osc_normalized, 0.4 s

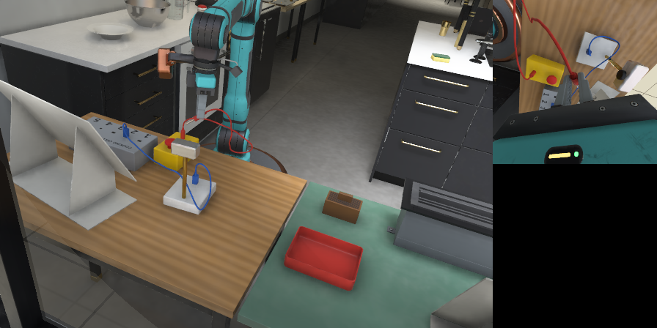R 657 -61 234, 3 -5 -100, 96 29 1, 14. Base. Camera 1673 103 713, -85 -2 -52, -8 99 11

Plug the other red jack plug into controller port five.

[-0.449, -0.350, -0.149, 0.278, 0.039, -0.319, 1.00, 0.000, 0.000, 0.000]
